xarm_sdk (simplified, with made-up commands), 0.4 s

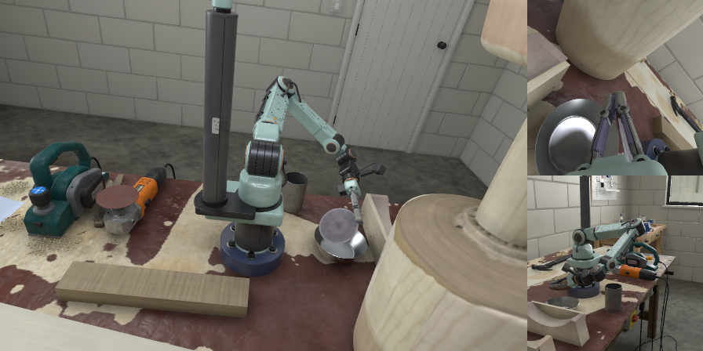R 24 -261 135, -94 -7 -34, -32 50 80, 1. Camera -624 23 643, 84 -4 -54, 3 -99 11
arm.set_servo_cartesian([24.2, -261.0, 135.4, 112.7, -29.3, -97.3])
arm.set_gripper_position(9)

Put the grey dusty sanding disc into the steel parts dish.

arm.set_servo_cartesian([47.9, -284.0, 81.1, 113.9, -30.8, -90.8])
arm.set_gripper_position(1)
